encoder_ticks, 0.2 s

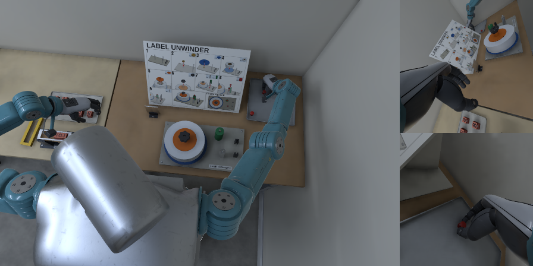R joints 59 31 -26 26 65 -50 -44, 628 -439 21, 0 0 -100, 96 27 0, 7, tips 15 30 124, 15 60 126, 6 43 74. L joints 68 86 -68 136 83 -51 3, 356 257 203, 0 0 -100, -67 75 0, 43, tips 15 -18 124, 21 -76 126, 4 -75 126. Torso joints 372. Base. Camera 34 -185 1077, 32 3 -95, 10 -100 0
2717,2400,1751,2349,2789,1479,1544,7,15,30,124,15,60,126,6,43,74,2823,3024,1271,3599,2997,1465,2078,43,15,-18,124,21,-76,126,4,-75,126,372,0,0,2048

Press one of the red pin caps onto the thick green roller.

2717,2400,1751,2350,2789,1479,1544,0,18,52,116,20,39,117,6,43,72,2823,3024,1271,3599,2997,1465,2078,42,15,-18,124,21,-75,126,4,-76,126,372,0,0,2048
